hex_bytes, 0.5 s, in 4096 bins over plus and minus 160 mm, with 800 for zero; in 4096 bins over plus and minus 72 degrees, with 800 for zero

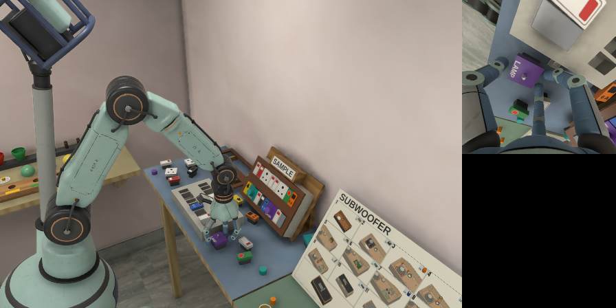R -40 902 1005, 0 100 0, 87 0 50, 49, tips 0 -62 146, 15 9 147, -15 9 147. Base. Camera 1735, -1 51 86, 100 2 0

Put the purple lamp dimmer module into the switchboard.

800800800800800800DC58008D18017947BB7FE8717C67F5800800800
